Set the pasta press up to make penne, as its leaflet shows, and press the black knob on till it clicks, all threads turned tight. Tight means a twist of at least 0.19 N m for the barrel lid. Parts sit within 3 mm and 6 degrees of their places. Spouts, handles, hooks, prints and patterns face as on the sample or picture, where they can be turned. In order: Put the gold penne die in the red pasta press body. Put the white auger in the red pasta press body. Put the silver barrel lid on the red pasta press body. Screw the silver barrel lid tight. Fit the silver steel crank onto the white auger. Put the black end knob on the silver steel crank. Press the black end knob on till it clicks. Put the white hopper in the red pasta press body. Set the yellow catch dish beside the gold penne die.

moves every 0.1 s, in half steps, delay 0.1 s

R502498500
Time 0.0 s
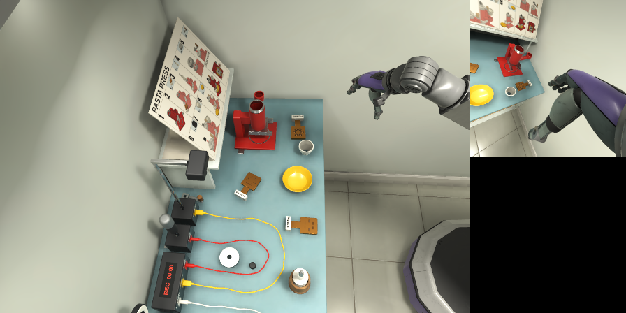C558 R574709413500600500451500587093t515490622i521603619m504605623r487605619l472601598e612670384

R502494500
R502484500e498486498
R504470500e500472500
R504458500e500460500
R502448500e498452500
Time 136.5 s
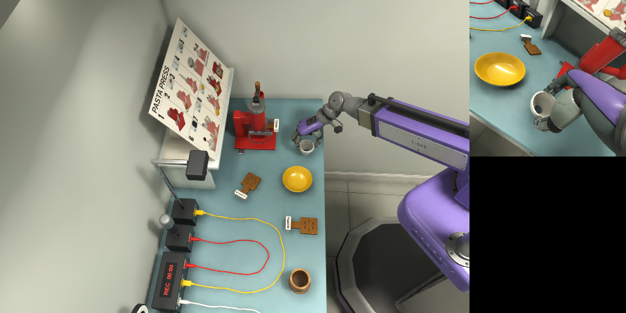C558 R539792432500598482400500502052t515512622i524579623m507579623r491531576l482532568e583735426

R483448548504508500500r500499496l501499496
R475446567504510502500m500487497r500499496l501499496
R469444582506512501500r500499496l501499496
R469444586506514501500r500499496l501500497
R467444586506514501500r500499496
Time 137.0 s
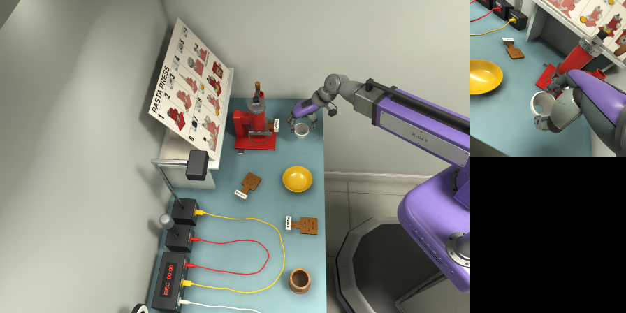C558 R534778446499599486400500509051t515512622i524578623m506578623r492530571l484530562e578724435

R467446584508512501500t500521496r500499496l500501498
R465446582508512501500
R460444581508514501500r500500496l500501498
R456442577508514501500
R449442570510510499500
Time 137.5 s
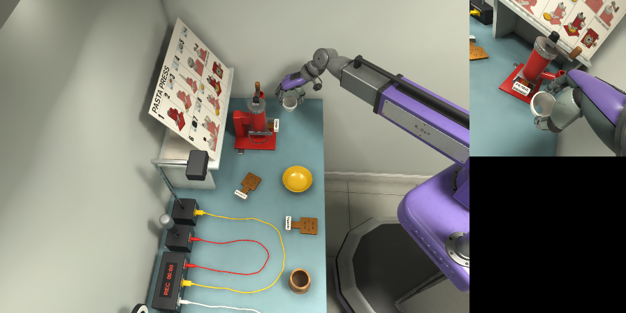C558 R524764469497600492402499521051t515512622i524578623m506578623r492528567l483531558e569712451

R440440561510508499500r500500497
R428440544510506501500
R420444525510504501500
R423460510510502501500
R434480501508502501500
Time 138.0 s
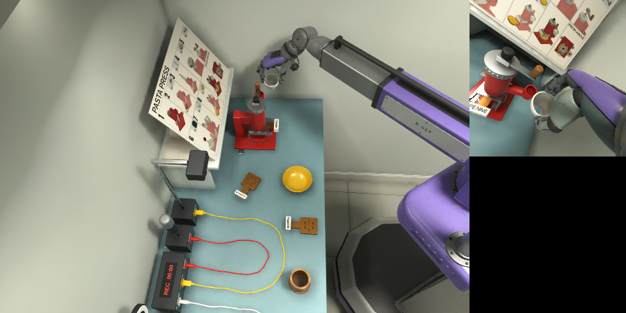C558 R506749483498600500404498527051t515512622i524578623m506578623r492529564l483531557e552700460

R461504494506502501500
R487520491
R501518494
hold
hold
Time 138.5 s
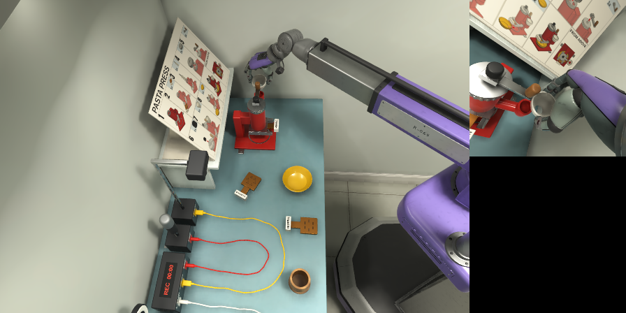C558 R496750483498600504404496528051t515512622i524578623m506578623r492529564l483531557e543701458

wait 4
R506496499
Rt502521496
hold
R502498500
hold
